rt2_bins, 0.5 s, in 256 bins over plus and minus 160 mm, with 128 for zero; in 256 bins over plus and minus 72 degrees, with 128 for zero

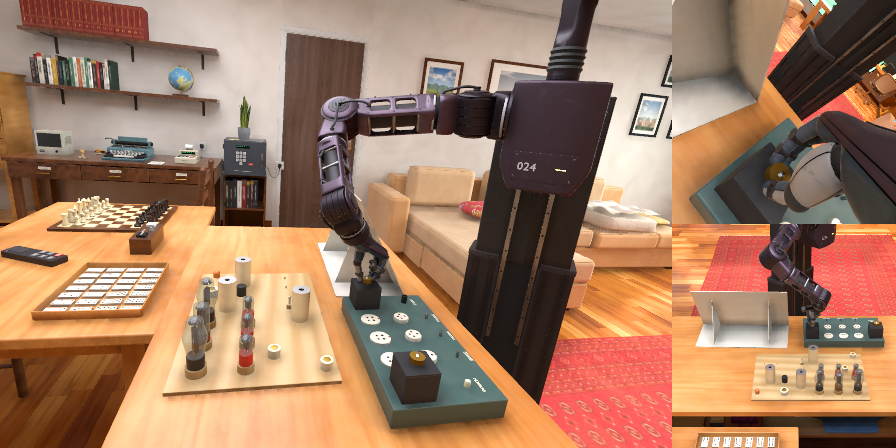R 276 -314 909, 1 0 -100, -81 58 -1, 15, tips 13 23 105, 20 50 105, 9 52 105, -8 33 52, -17 33 47. Base. Camera 1006 -31 1259, -85 -44 -28, -48 87 8

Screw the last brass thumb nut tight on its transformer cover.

0 128 128 128 128 128 89 255 129 128 128 128 129 128 128 127 127 128 128 126 127 129 126 128 128 128
